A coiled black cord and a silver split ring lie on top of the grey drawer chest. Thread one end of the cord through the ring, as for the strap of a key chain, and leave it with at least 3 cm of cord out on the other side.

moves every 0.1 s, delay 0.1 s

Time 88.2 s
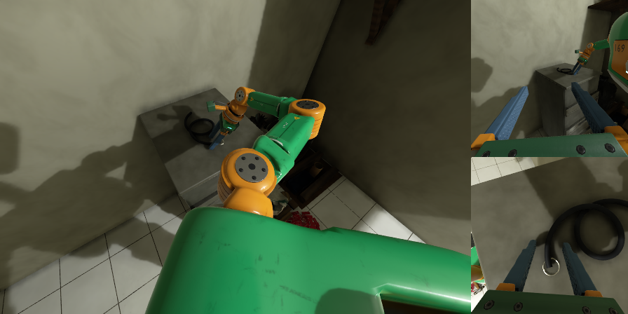C555 R475621353445584495491500600048e539557310 L429571212497509600600498504080e482586138

R506497485498495505500
R508498485498496505500
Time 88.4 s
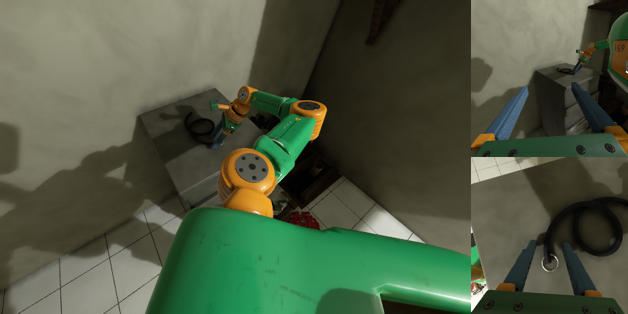C555 R477621354444582494490500600048e540558309 L429571212497508600600498503080e482586138

R506498485498496504500
R501498485
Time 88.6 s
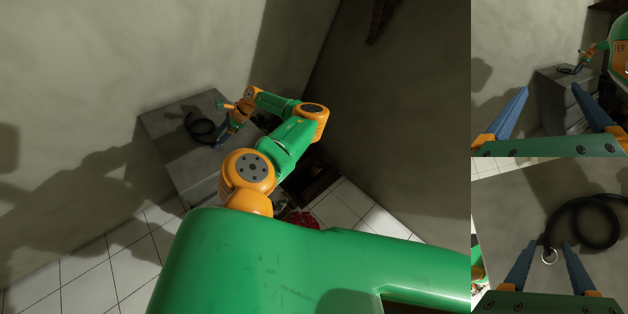C555 R480621355442581494491500600048e541558308 L429571212497508600600498503080e482586138

R496498483
R493499482498496502500
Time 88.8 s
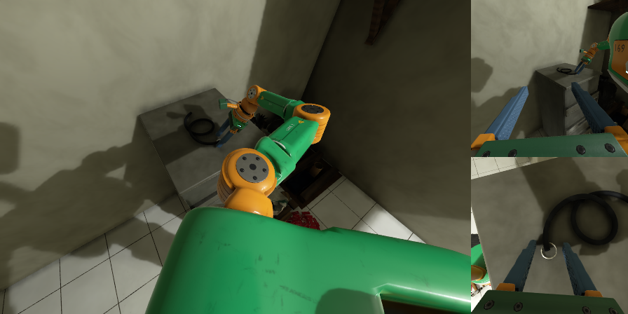C555 R481621355442581494490500600048e541558308 L429571212497508600600498504080e481586138

hold
hold
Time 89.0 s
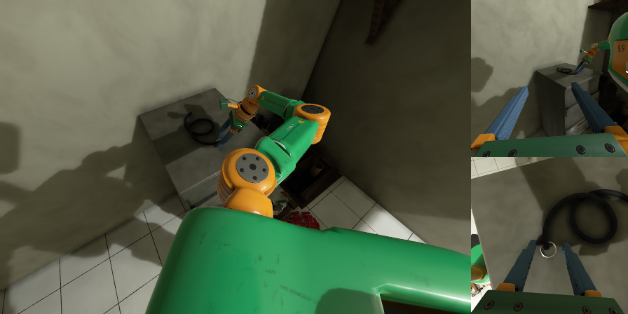C555 R481621355441581494491501600048e541558308 L429571212497508600600498504080e481586138

R491500478499491502500
R491502477498487502500
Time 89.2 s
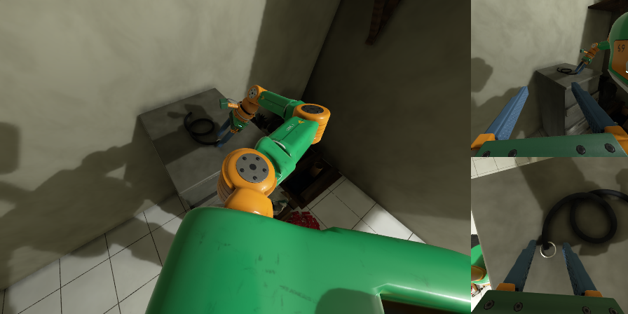C555 R481621355442581492487500599048e541559308 L429571212497508600600498504080e482586138

R491502478498489502500
R491501479
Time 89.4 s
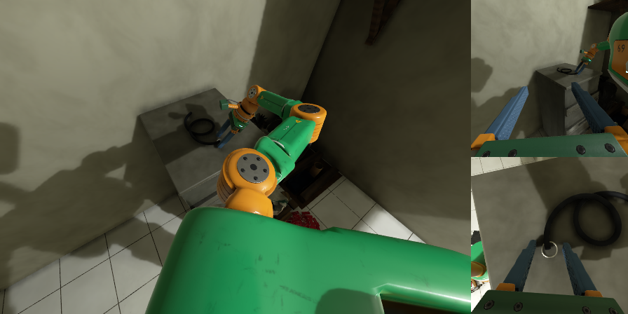C555 R481622355442581490484500599048e539559309 L429571212497508600600498504080e482586138

R492501479
R492501479
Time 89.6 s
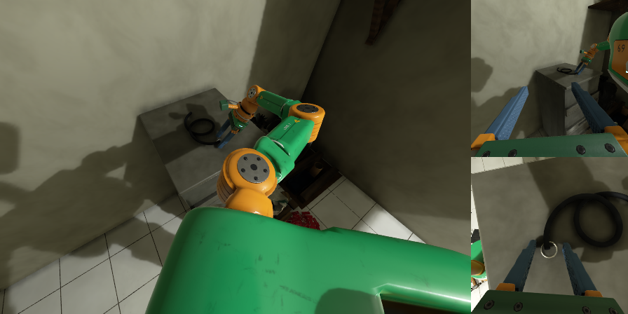C555 R481622355442581490484500599048e539559309 L429571212497509600600498504080e482586138

hold
hold
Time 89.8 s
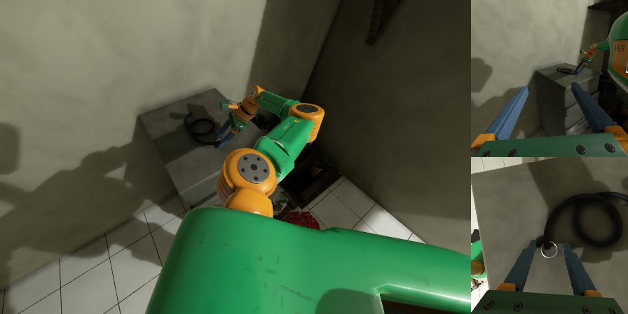C555 R481622355442581490483500599048e539559310 L429571212497508600600498504080e482586138

hold
hold
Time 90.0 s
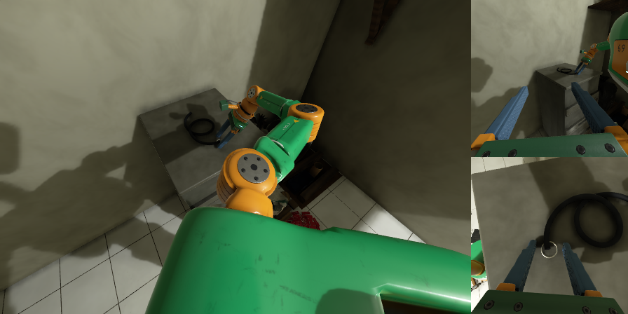C555 R481622355442581490483500599048e539559310 L429571212496508600600498504080e481586138

R492500479
R492499479498496502476
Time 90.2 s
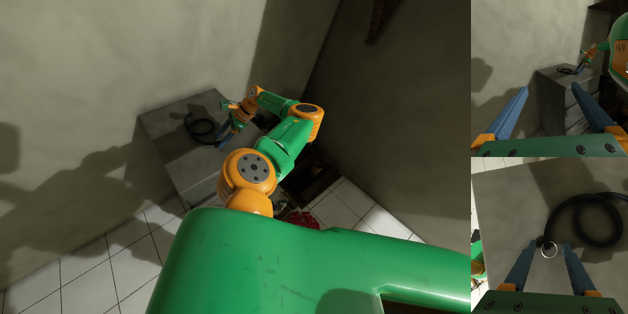C555 R481622355442581490483500599048e539559310 L429571212496508600600498504080e481586138

hold
hold
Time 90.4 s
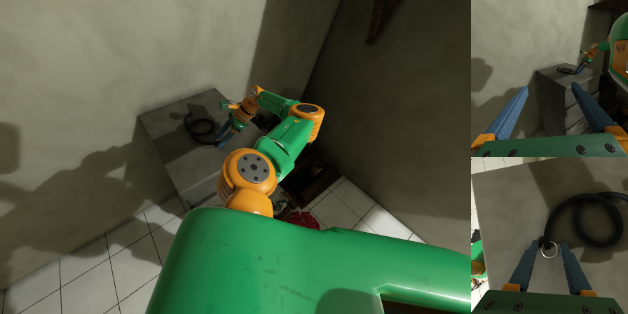C555 R481622355442581490484501599030e539559309 L429571212496508600600498504080e482586138

hold
R491498480499495501500
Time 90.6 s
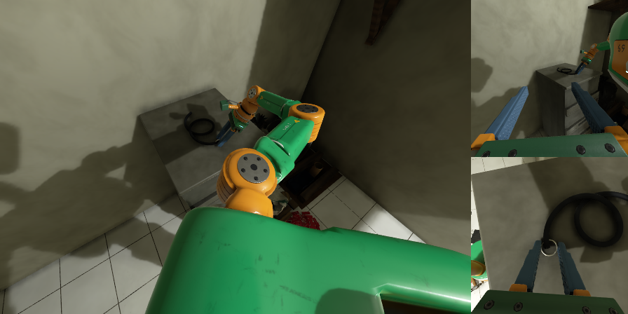C555 R481622355442581490484500599030e539559309 L429571212496508600600498504080e482586138

R491496479499495500493
R490492478500495498500
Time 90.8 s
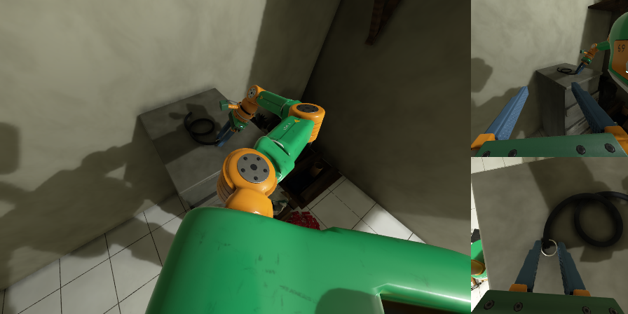C555 R481621355444582491484500599030e539559309 L429571212497509600600498504080e482586138

R490491477501496496500
R490493476502496494504
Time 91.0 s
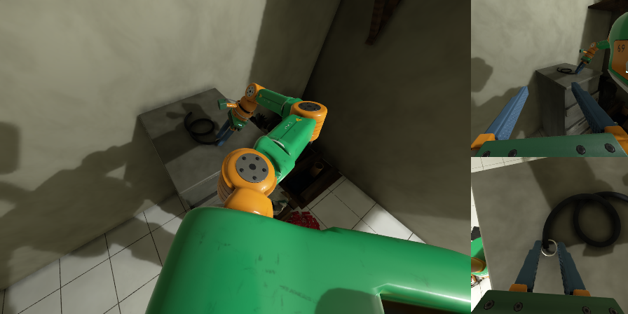C555 R481620355447584493485499599030e540557309 L429571212497509600600498504080e482586138

R490496477503495491500
R490498478504495488500
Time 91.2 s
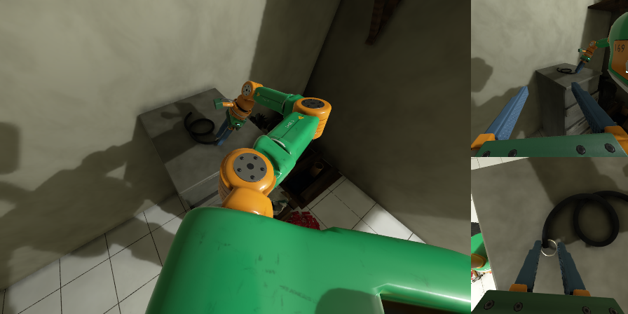C555 R481619354453588496485497599030e540554309 L429571212497508600600498504080e481586138

R490499479504495487500
R491500480504495487500
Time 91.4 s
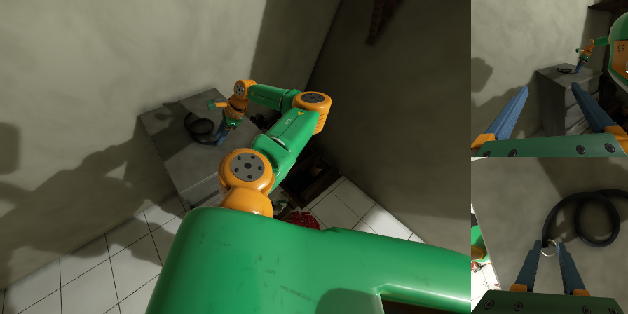C555 R480619354466594501484494599030e539551310 L429571212497508600600498504080e482586138

R492500480504496486500
R493500481504496486500
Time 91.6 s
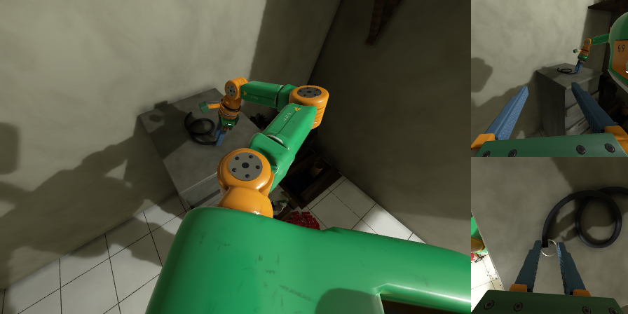C555 R480619354474596504484492598030e537549312 L429571212497508600600498504080e482586138

R494500481504497486500
R493500481505498487500
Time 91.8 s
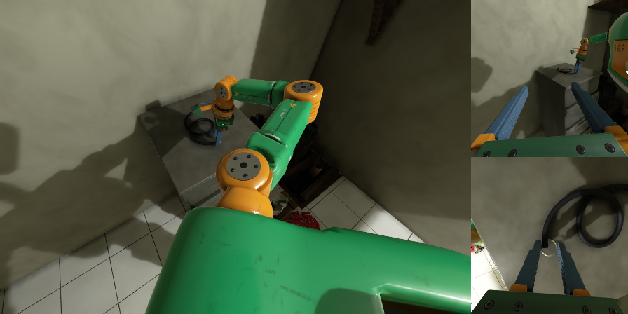C555 R480619354487599509485489598030e534548314 L429571212497509600600497503080e482586138

R493500482505498486500
R493500482505498486500
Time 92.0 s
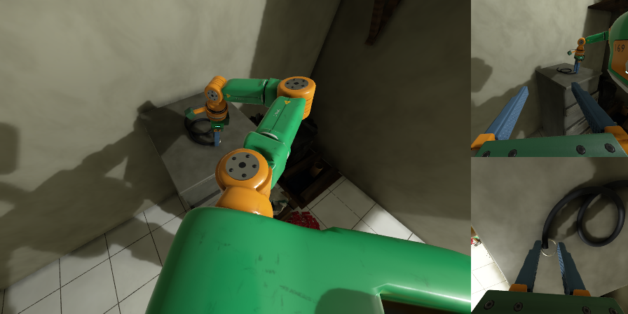C555 R479619353498599514486486598030e530548317 L430571213497509600600497503080e482586138

R494500483504497488500
R494500483503496491500
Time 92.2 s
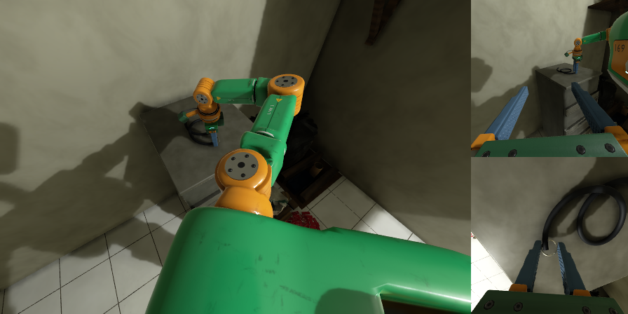C555 R479619353507598517487484598030e526548319 L430571213497509600600497503080e482586138

hold
R497500484499495499500
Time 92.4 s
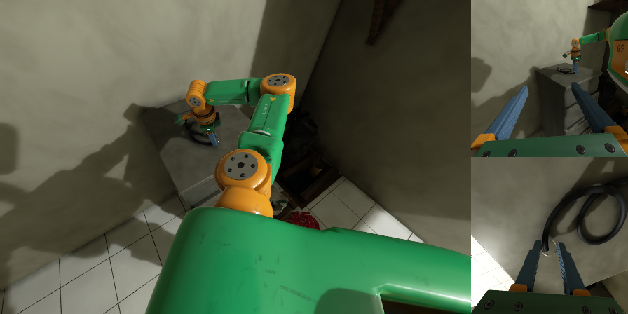C555 R479619353510598518487483598030e524548320 L430571213497509600600497503080e483586138

hold
hold
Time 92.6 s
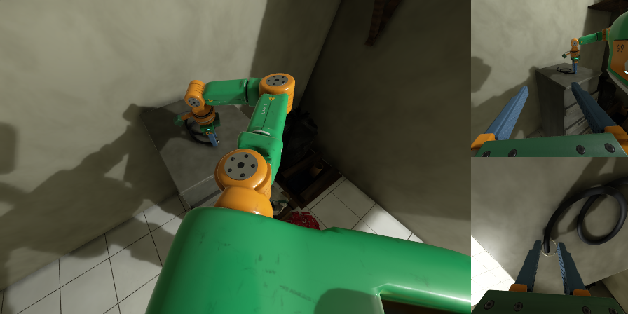C555 R479618354510598518487483598030e525548320 L430572213497509600600497503080e484586139

R493500482500497500500
R488500480501501499500
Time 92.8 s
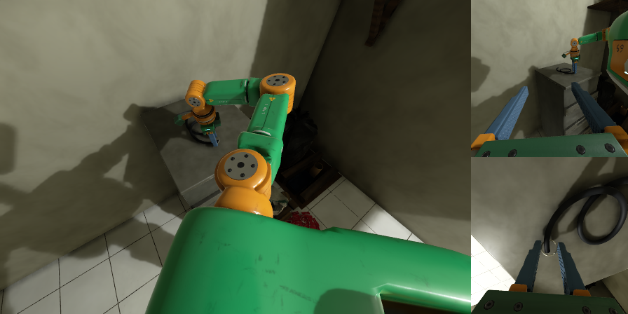C555 R479618353511598519488483598030e525549321 L431572214497509600600497503080e484586139

R484500480502505497500
R484501481503507497500
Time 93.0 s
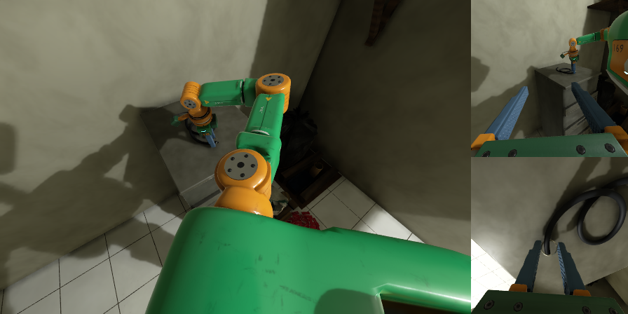C555 R475618352516597520497480598030e520549322 L431572213497509600600497503080e483586139

R484500482504508497500
R484500484503509497500
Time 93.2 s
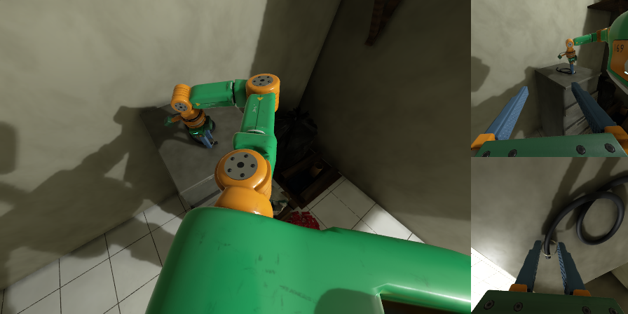C555 R472618351520595522507476597030e515550323 L430571213497509600600497503080e483586138

R481500484502509498500 L500498492
R479500485502508499500
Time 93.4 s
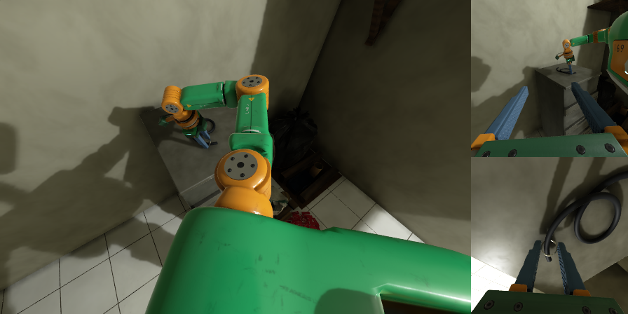C555 R470619352524595521515475596030e509551324 L430571213497509600600497503080e483586138

R479500486501507499500
R480501486501507499500
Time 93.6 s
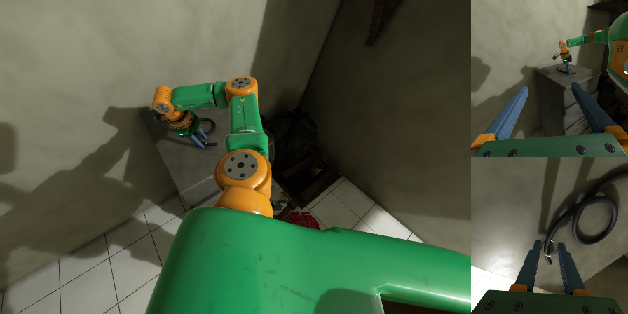C555 R467619352528594520525472593030e504552324 L431572213497509600600497503080e484586139

R482502485501504500500
R486503484500500500500e456506491
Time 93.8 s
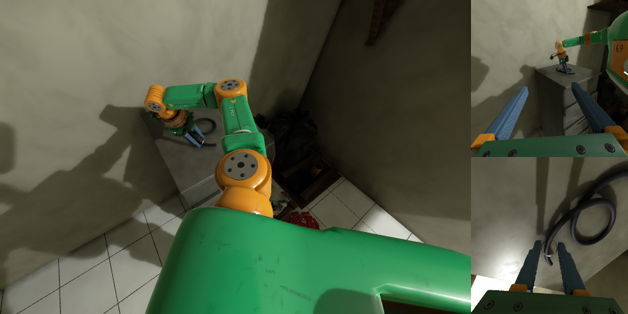C555 R464619354531593519535470589030e499553324 L431572214498509600600496503080e485586139

R490504482 L502496493
R492503479
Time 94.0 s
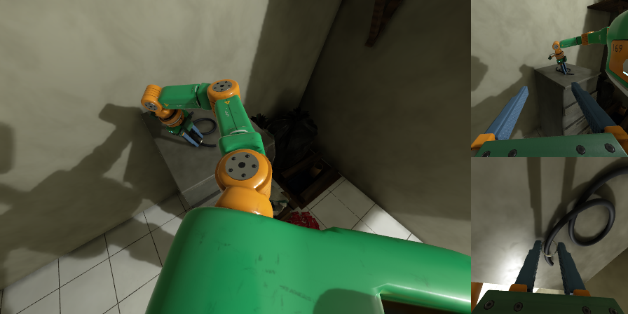C555 R463620355533593517540470587030e497553323 L432572214498509600600496502080e485586139

R494503476498488501500
hold
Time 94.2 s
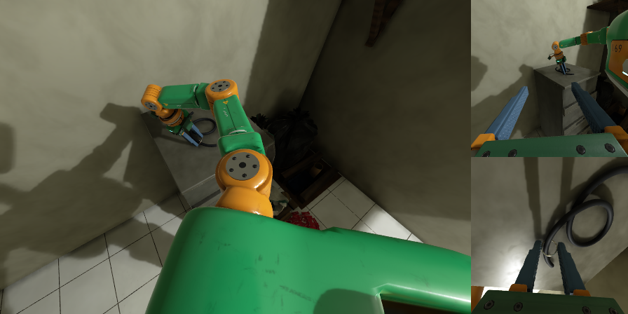C555 R463620356532593518541469586030e496553323 L432572214498509600600496502080e485586139

hold
L498496491
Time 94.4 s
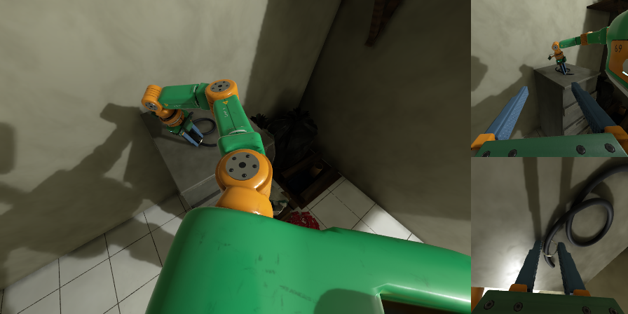C555 R463620355532593518541469586030e496553323 L431572214498509600600496502080e484586139

R492500473497486500513
hold
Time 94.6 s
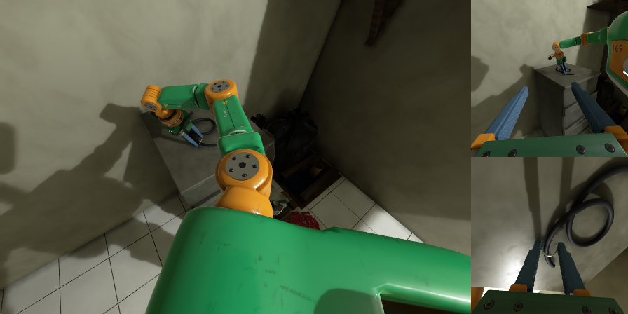C555 R463620355532593518540469586042e496553323 L431572214498509600600496502080e484586139

hold
R493501475
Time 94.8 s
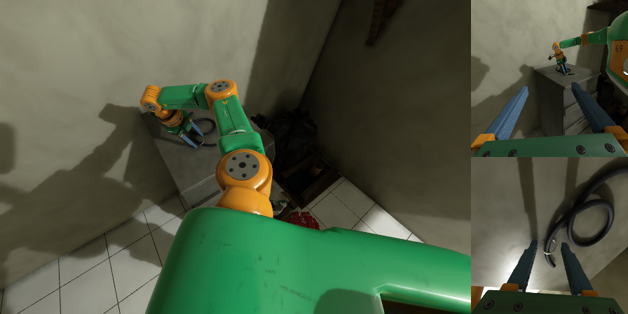C555 R463620355533593518540469586043e496553323 L431572214498509600600496502080e485586139

R493500475 L501496492
R493492474498487501500 L501496492502498503500
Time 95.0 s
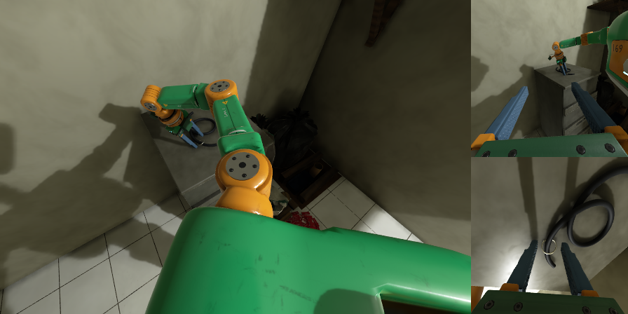C555 R463620355533593518540469586043e496553323 L432572214498509600600496502080e485586139

R493484473498487501537
R494480473498487504500 L500496492
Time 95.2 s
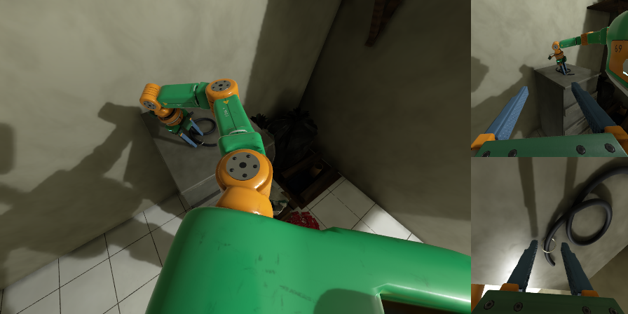C555 R463617355532593518541469586044e497552323 L432572214498508600600497502080e485587139

R495481473499487508500
R497484475499488513500
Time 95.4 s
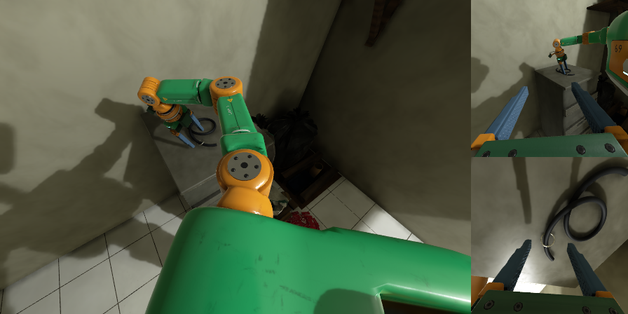C555 R463612353525595519542472586080e501551324 L432572214498508600600497502080e485587139

R499487477499488517500
R501488478499488519500
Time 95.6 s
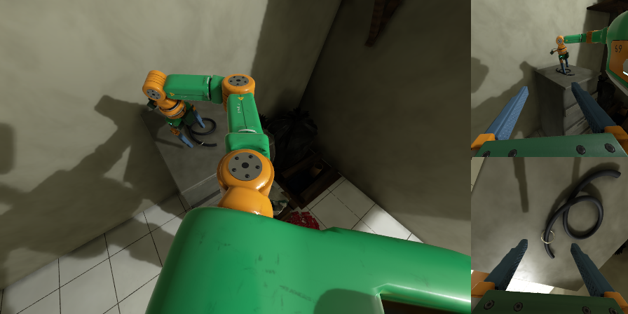C555 R464610353515597519544476587080e509550324 L432572214498508600600497502080e485587139

R502488479500489519500
R502487479500490518500
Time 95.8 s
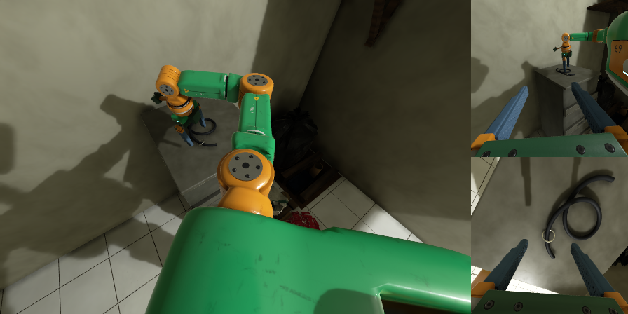C555 R465607351498598521544482588080e518550323 L431571214498508600600497503080e484587139

R501487480500491518500
R501486482500492518500 L499497492
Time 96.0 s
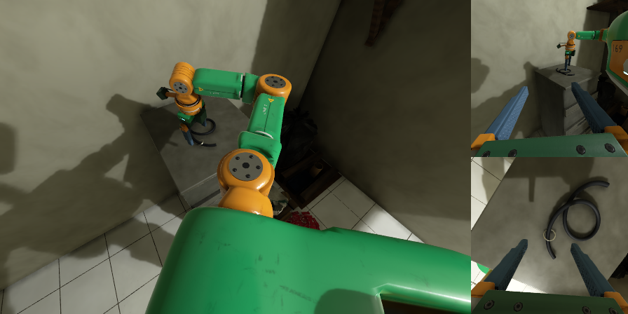C555 R465604350484596521544488589080e526549320 L431571213497508600600498503080e483587139

R502487483500493518500
R502488484500494516500
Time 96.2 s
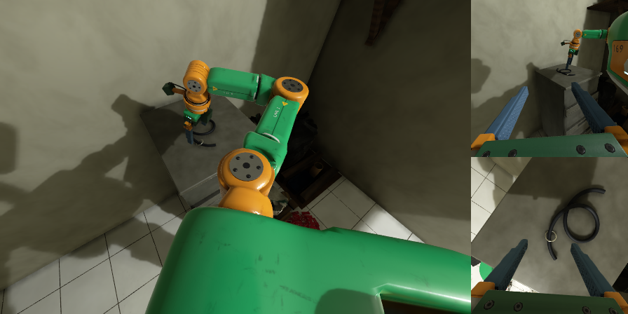C555 R465602349471593522543493590080e533550316 L430571213497508600600498503080e483587139

R501490486499495512500e501507498
R499494487499496507500
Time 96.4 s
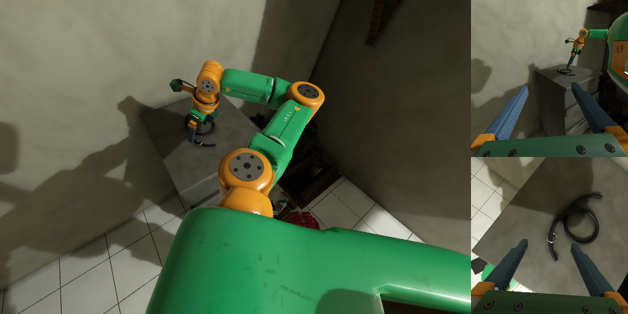C555 R465600348465591521543496590080e537551312 L430571212497508600600498503080e482587138

R498498488
L500501494500499500500
